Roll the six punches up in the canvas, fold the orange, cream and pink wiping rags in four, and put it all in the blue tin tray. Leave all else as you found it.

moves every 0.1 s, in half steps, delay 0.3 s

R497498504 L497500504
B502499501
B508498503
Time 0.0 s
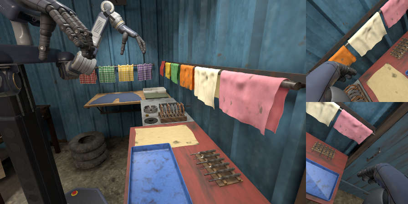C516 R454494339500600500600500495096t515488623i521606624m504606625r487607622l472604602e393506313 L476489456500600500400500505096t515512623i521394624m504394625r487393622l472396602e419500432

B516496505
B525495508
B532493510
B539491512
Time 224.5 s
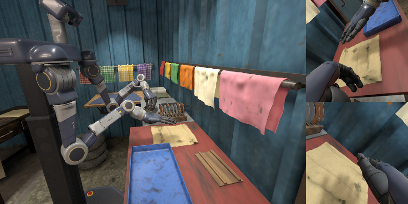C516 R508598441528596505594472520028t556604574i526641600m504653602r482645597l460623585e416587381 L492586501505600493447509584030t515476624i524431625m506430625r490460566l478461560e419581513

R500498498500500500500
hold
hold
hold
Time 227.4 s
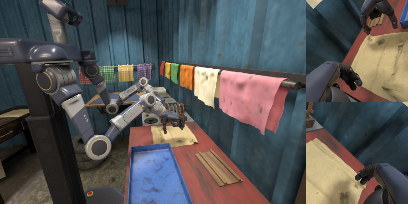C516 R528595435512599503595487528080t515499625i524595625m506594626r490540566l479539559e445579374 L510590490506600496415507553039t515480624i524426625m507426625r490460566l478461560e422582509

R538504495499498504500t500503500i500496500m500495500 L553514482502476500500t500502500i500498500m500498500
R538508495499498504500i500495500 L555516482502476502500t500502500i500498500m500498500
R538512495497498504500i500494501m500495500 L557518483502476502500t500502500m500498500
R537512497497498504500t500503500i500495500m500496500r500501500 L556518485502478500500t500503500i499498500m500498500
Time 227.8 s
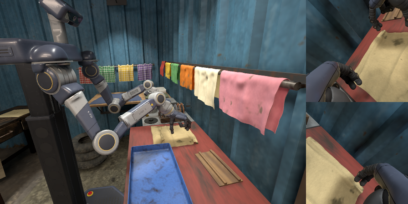C516 R536596434507600502595493530072t515504625i524591625m506590626r490540566l479539559e453574374 L521593486505600497407506536044t515483624i524424625m507424625r490460566l478461560e427580508

R535514499499498504500i500495500m500495500 L556518487500480500500m500498500
R533512500500498502500t500503500 L551516490500482502500i500498500
R527510499t500503500 L544514493502484502500t500502500i500498500m500498500
R518508500500500500500t500503500i500499500 L532510494502490500500
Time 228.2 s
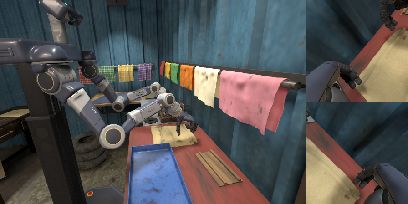C516 R546599433503600501595497532062t515507625i523583625m506583626r490540566l479539560e461568375 L536598482503600499402503518049t515486624i523421625m507421625r490460566l478461560e438575505

R510504500t500503500 L517506495500494500500
R504500501500500500500t500504500 L507502497
Rt500507500i500496500m500495499r500500499l500500499
Rt500501500i500499500m500499500r500499500l501500500
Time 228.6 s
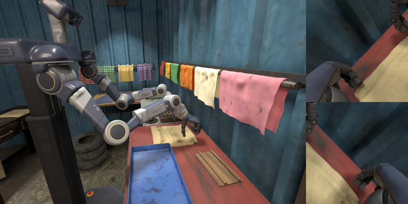C516 R551601433502600500595498532057t515509625i523581625m506581626r490540566l479539560e464566377 L543600481502600500400502510053t514487624i524420625m507419625r490460566l478461560e443572504

Rt500500499r500499500l501500500 L498498502
Ri500502500r500500501l500500501
hold
R496500499 L498500500
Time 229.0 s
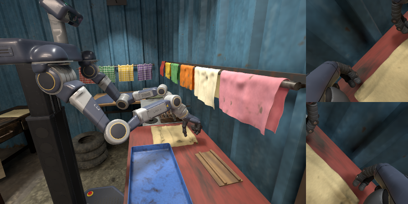C516 R551601433502600500595498532050t515514625i523579626m506579625r490540566l479539559e464566377 L544601480502600500400502509053t514487624i523420625m507419625r490460566l478461560e444571503

R498502500 L498502500
R498506500 L500506500
R500512500r500500499e505496497 L502512498
R500518500 L502518498
R500520500 L504522499
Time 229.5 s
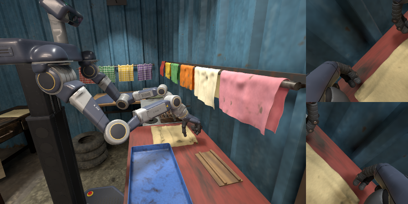C516 R551602433502600500595498532053t515513624i523581625m506580626r490540567l478539560e464566377 L544601481502600500400502509053t514487624i523420625m507419625r490460566l478461560e444571503

R500522502 L504524499
R500522502 L502524500
R498524500 L502524500
R498522500 L502520500
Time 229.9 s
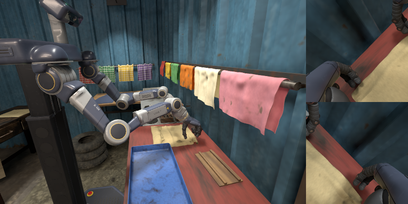C516 R552606433502600500595498532052t515513624i523581625m506580626r490540566l478539560e464566377 L545606480502600500400502509053t514487624i523420625m507419625r490460566l478461560e444571503

R498518500 L500516500
R498510500 L498510500
R496506499t500500501 L498506500
Rm501501500 Lt501500500
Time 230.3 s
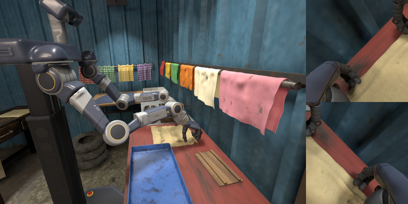C516 R552611433502600500595498532052t515513624i523581625m506580626r490540566l478539560e463567378 L546611480502600500400502509053t514487624i523420625m507419625r490460566l478461560e444572502

R498506500
hold
Lt501499500
Lm499500500
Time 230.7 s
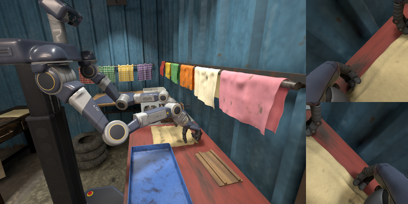C516 R552611433502600501595497532052t515513624i523581625m506580625r490540566l478539560e463567378 L546611480502600500400502509053t514487624i523420625m507419625r490460566l478461560e444572502

Rt500503500i500499500m500498500 Lt501496500i500501500m500502500
R494506499t501515498i500493499m499493498r500500498l500500498 L494506499t501485499i500507500m500507499r500500498l501500498
Rt502527495i499487498m499487497r500500497l501500497 Lt502473495i499513498m500513497r500500497
R495506497t503536490i499482497m499483495r500500497 L492506500t503464490i499519497m499517495l501500497
R495504497t503528491i499484497m500485496r500500497l501501497 Lt503472491i499517497m499515496r500500497
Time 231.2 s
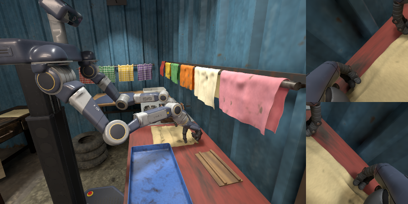C516 R552611434502600500595498532052t515513625i523580625m507580625r490540566l478539560e463567378 L546611480502600500400502509052t515487624i523420625m506420625r490460566l478461559e444571502

R493504496t498483504i501505502m501506503r500500502l500500502 L491502502t501489497i499511498m500509499r500500497l501500498
R493502496t498475508i501509503m501509505r500500502l500500502 L491502504t500502502i499504500m500503501l500500498
R491502496i501512503m500509504l500499502 L491502502t499512505i500498501m500496502r500500501l501500500
R493504494t499494501i501505501m500500501r500500502l500500501 L493502503t498519507i501494502m500492503r500499503l500500503
